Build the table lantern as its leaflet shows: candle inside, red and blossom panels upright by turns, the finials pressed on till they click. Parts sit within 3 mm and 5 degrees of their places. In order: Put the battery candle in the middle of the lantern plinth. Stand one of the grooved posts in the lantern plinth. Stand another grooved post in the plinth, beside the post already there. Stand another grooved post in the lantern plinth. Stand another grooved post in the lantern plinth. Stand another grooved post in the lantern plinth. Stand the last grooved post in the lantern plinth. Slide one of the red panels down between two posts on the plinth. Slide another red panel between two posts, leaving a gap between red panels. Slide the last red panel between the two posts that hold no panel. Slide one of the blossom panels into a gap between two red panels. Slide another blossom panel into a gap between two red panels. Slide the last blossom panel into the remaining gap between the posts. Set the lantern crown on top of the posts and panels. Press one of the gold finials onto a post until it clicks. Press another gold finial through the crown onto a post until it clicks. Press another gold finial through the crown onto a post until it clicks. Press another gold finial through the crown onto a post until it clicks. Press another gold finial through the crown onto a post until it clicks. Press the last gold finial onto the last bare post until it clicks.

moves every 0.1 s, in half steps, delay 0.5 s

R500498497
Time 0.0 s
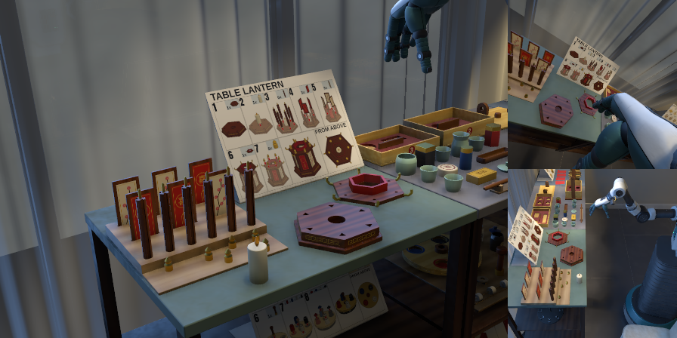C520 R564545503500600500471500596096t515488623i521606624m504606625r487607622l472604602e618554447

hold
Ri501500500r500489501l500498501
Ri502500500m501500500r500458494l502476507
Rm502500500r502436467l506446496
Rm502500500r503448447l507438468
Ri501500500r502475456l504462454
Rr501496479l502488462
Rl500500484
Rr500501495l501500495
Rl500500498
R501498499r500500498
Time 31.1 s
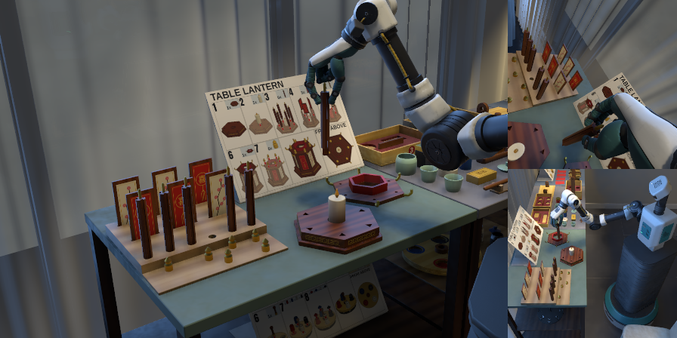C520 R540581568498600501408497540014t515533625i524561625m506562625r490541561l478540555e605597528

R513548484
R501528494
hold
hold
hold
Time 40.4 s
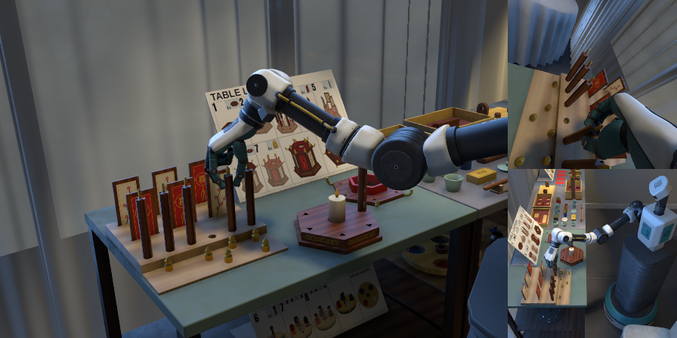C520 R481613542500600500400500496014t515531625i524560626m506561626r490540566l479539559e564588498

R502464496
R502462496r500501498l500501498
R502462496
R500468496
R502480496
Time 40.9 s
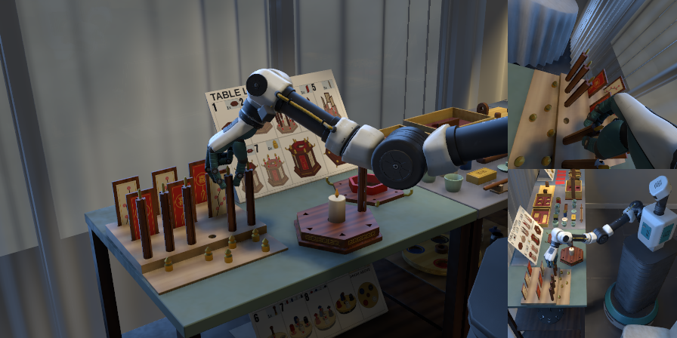C520 R481613542500600500400500496014t515532625i524560626m507561626r490540564l479540557e563587498

hold
hold
hold
R518494487500498500500
R539494477500494500500
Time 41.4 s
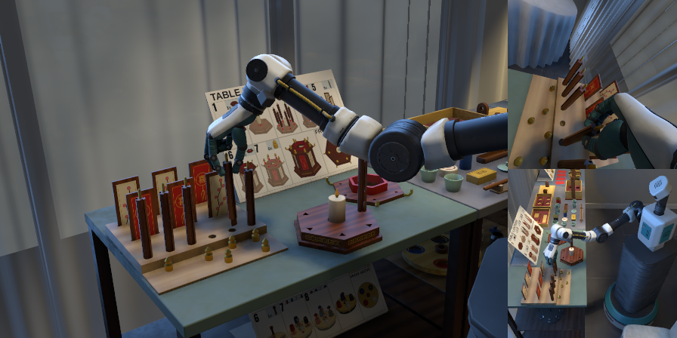C520 R481605542500600500400500496014t515532625i524560626m507561626r490541561l479541555e562584499

R565494466500488500500
R584494460499484502500
R598494458499480502500
R605494462498478499500
R609492468498478499500
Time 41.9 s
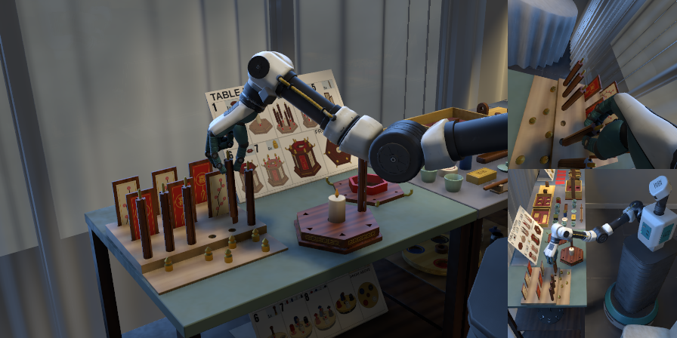C520 R484604541500600500400500495014t515532625i524560626m507561626r490541561l479541555e564588498

R610492474498478499500
R610492483498478499500
R610492492498478499500
R612492502498480499500
R611490508498480499500
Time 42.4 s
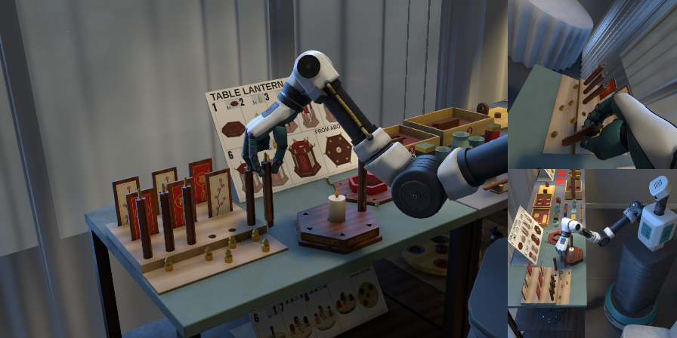C520 R510603531498600500403498478014t515532625i524560626m507561626r490541561l479541555e576606500

R609488516498480499500
R605488523497480501500
R598492528497480501500
R586498529497482501500
R557512520
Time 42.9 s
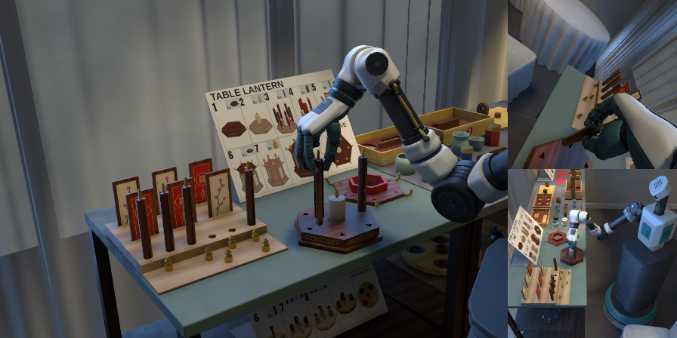C520 R534602531498600500407498463014t515532625i524560626m507561626r490541561l479541555e603612516

R527526509498496499500
R505522498
hold
R500498500
hold
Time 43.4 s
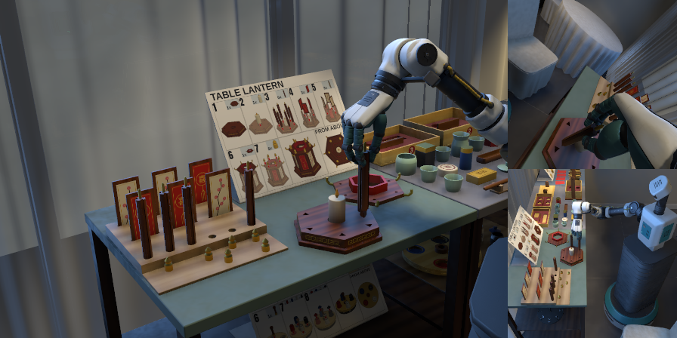C520 R556602538498600500414498449014t515532625i524560626m507561626r490541561l479541555e642594534

hold
R497500496
R496504495
R496508495
R499508497
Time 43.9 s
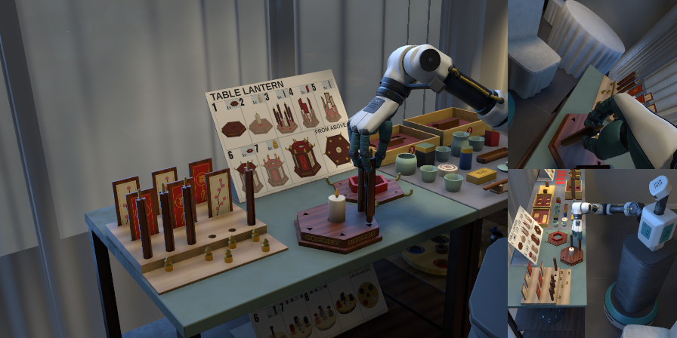C520 R556606538498600499414498449014t515532625i524560626m507561626r490541561l479541555e645593534

R501506498
R501504498
R499502497
hold
hold
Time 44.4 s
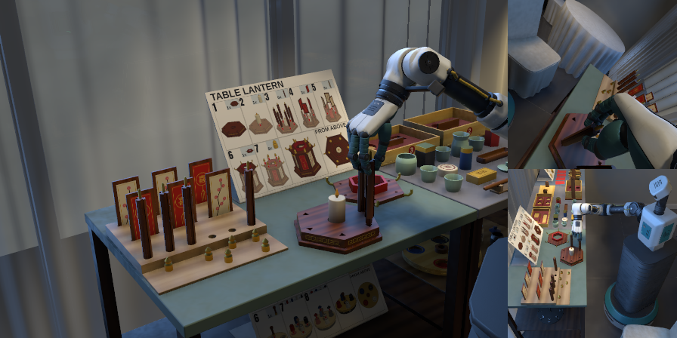C520 R556608538498600499414498449014t515532625i524560626m507561626r490541561l479541555e644595533

hold
hold
hold
hold
hold
R499504497499498502500
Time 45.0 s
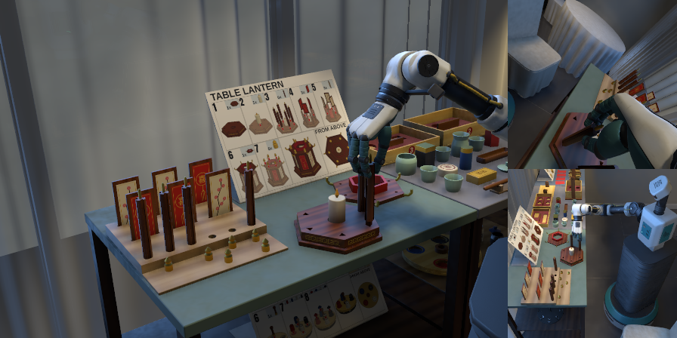C520 R556609538498600499414498449014t515532625i524560626m507561626r490541561l479541555e645595533

R499512497
R501514498
R501512498
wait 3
Rt501504499i500497499r500500499
Rt500501500i500499500m500499500r500500499
Rt500499500i500501500m500501500r500500501
